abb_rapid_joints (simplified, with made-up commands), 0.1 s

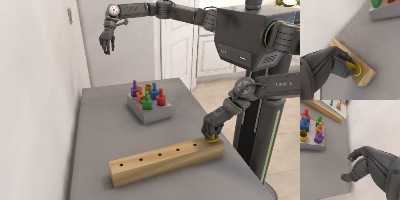R joints 111 71 -112 71 125 -67 -53, 541 -452 239, 0 0 -100, 70 72 0, 48, tips 13 9 105, 20 70 106, 5 70 105, -8 34 55, -18 33 50. L joints 98 76 -124 135 39 -45 58, 411 227 88, 0 0 -100, -93 38 0, 12, tips 13 -26 104, 19 -51 105, 6 -51 105, -9 -34 55, -18 -33 50. Torso joints 773. Base. Camera 900 760 610, -38 -79 -47, -89 45 -4
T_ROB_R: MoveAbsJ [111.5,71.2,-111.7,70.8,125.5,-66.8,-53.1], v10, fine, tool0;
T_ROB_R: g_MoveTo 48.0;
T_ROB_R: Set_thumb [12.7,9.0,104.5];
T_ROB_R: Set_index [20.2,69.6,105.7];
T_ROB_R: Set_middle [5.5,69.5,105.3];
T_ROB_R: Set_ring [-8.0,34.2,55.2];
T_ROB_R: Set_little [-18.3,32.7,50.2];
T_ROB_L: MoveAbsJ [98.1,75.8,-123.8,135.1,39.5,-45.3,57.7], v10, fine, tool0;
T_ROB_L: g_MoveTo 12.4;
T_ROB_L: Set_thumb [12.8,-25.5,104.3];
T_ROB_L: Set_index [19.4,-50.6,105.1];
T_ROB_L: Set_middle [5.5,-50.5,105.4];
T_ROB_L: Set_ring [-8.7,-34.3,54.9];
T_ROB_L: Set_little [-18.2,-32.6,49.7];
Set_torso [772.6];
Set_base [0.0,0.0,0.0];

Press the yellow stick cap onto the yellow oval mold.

T_ROB_R: MoveAbsJ [111.5,71.3,-111.7,70.9,125.5,-66.8,-53.1], v10, fine, tool0;
T_ROB_R: g_MoveTo 48.3;
T_ROB_R: Set_thumb [12.8,8.4,104.5];
T_ROB_R: Set_index [20.2,69.8,105.7];
T_ROB_R: Set_middle [5.4,69.3,105.3];
T_ROB_R: Set_ring [-8.0,34.2,54.8];
T_ROB_R: Set_little [-18.2,32.7,50.3];
T_ROB_L: MoveAbsJ [103.8,77.9,-120.9,137.8,49.3,-49.5,52.2], v300, fine, tool0;
T_ROB_L: g_MoveTo 0.0;
T_ROB_L: Set_thumb [13.9,-35.3,101.4];
T_ROB_L: Set_index [19.0,-47.3,104.2];
T_ROB_L: Set_middle [4.5,-45.6,103.5];
T_ROB_L: Set_ring [-8.7,-34.3,53.1];
T_ROB_L: Set_little [-17.4,-32.6,47.9];
Set_base [-0.2,0.2,0.0];
